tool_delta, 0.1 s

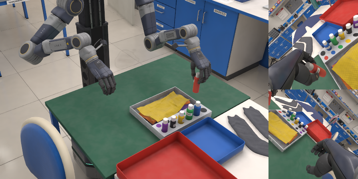R -118 780 1119, 8 99 -7, 73 -10 -67, 43, tips 15 18 124, 21 76 126, 4 75 126, -13 76 122, -27 78 109. L 312 819 1255, 1 100 -3, -52 3 85, 24, tips 15 -27 124, 21 -67 125, 4 -66 125, -13 -61 122, -28 -63 109. Base. Camera 958, 0 57 82, 100 0 0

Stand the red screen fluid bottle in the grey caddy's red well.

R500500500500500500501t500500500i500500500m500499500r500500500l500500500 L510466503500501501486t501485496i500509498m500507498r500500500l501500500 B500500500
